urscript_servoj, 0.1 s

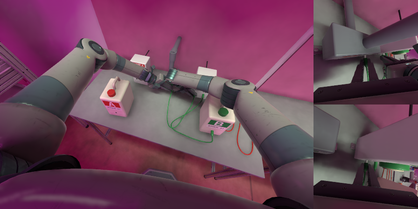R joints 68 5 -98 59 45 -101 64, 712 -155 55, 19 -65 -74, -11 -76 64, 14. L joints 83 16 -138 62 25 28 137, 733 4 55, 17 -77 -62, -9 -64 77, 14. Torso joints 854. Base. Camera 127 13 728, 56 10 -82, 17 -99 0
servoj([1.1936, 0.0794, -1.7183, 1.0343, 0.7858, -1.7587, 1.1094]) # right
rq_move(227) # right
servoj([1.4474, 0.2716, -2.4087, 1.0830, 0.4403, 0.4968, 2.3969]) # left
rq_move(227) # left
set_torso([0.854])
set_base([0.000, 0.000, 0.0000])

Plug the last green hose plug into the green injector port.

servoj([1.1981, 0.0450, -1.7292, 0.9209, 0.7642, -1.6865, 1.0529]) # right
rq_move(255) # right
servoj([1.4035, 0.2372, -2.3716, 0.9435, 0.3698, 0.5517, 2.4692]) # left
rq_move(255) # left
set_base([-0.001, 0.000, 0.0002])
